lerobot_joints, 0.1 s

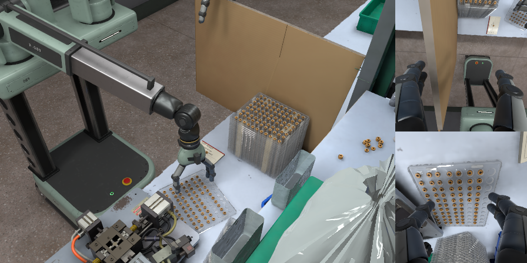R joints -14 77 259 -10 -69 -55, 739 -42 48, 19 -12 -97, 32 94 -6, 100, tips 0 -59 145, 12 58 147, -12 58 147. L joints 18 115 128 0 -115 72, 523 323 425, 0 0 -100, 0 -100 0, 126, tips 0 75 145, 12 -74 147, -12 -74 147. Torso joints 678. Camera 1249 -600 1034, -47 53 -71, 75 66 -1
{"right_j1.pos": -13.7, "right_j2.pos": 77.2, "right_j3.pos": 258.8, "right_j4.pos": -10.0, "right_j5.pos": -68.6, "right_j6.pos": -54.7, "right_grip.pos": 80, "right_thumb_x.pos": 0.0, "right_thumb_y.pos": -59.1, "right_thumb_z.pos": 145.3, "right_index_x.pos": 11.5, "right_index_y.pos": 58.4, "right_index_z.pos": 146.9, "right_middle_x.pos": -11.5, "right_middle_y.pos": 58.4, "right_middle_z.pos": 146.9, "left_j1.pos": 17.9, "left_j2.pos": 115.1, "left_j3.pos": 128.0, "left_j4.pos": 0.0, "left_j5.pos": -115.1, "left_j6.pos": 72.1, "left_grip.pos": 100, "left_thumb_x.pos": 0.0, "left_thumb_y.pos": 75.2, "left_thumb_z.pos": 145.4, "left_index_x.pos": 11.5, "left_index_y.pos": -74.1, "left_index_z.pos": 146.5, "left_middle_x.pos": -11.5, "left_middle_y.pos": -74.1, "left_middle_z.pos": 146.5, "t1.pos": 677.8}

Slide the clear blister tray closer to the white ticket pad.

{"right_j1.pos": -13.7, "right_j2.pos": 76.8, "right_j3.pos": 259.0, "right_j4.pos": -10.0, "right_j5.pos": -68.1, "right_j6.pos": -54.7, "right_grip.pos": 80, "right_thumb_x.pos": 0.0, "right_thumb_y.pos": -59.2, "right_thumb_z.pos": 145.3, "right_index_x.pos": 11.5, "right_index_y.pos": 59.1, "right_index_z.pos": 147.1, "right_middle_x.pos": -11.5, "right_middle_y.pos": 59.1, "right_middle_z.pos": 147.1, "left_j1.pos": 17.9, "left_j2.pos": 115.1, "left_j3.pos": 128.0, "left_j4.pos": 0.0, "left_j5.pos": -115.1, "left_j6.pos": 72.1, "left_grip.pos": 100, "left_thumb_x.pos": 0.0, "left_thumb_y.pos": 75.2, "left_thumb_z.pos": 145.4, "left_index_x.pos": 11.5, "left_index_y.pos": -74.1, "left_index_z.pos": 146.5, "left_middle_x.pos": -11.5, "left_middle_y.pos": -74.1, "left_middle_z.pos": 146.5, "t1.pos": 677.9}
